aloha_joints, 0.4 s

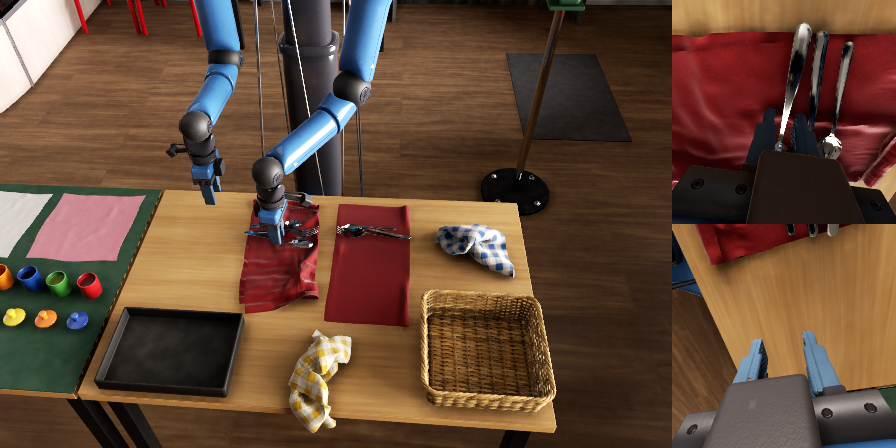R joints 0 -16 113 0 -97 -90, 339 -215 90, 1 0 -100, 100 0 1, 41. L joints -36 12 71 0 -83 -60, 419 -32 22, 0 0 -100, -99 10 0, 20. Torso joints 786. Base. Camera 1457 268 1156, -69 -9 -72, -10 99 -3
[-0.629, 0.203, 1.243, 0.006, -1.446, -1.048, 0.21, 0.000, -0.273, 1.967, 0.002, -1.689, -1.570, 0.43, 0.786, 0.000, 0.000, 0.000]

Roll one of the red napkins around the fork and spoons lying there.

[-0.630, 0.209, 1.213, 0.006, -1.422, -1.046, 0.22, 0.000, -0.273, 1.967, 0.002, -1.689, -1.570, 0.43, 0.786, 0.000, 0.000, 0.000]
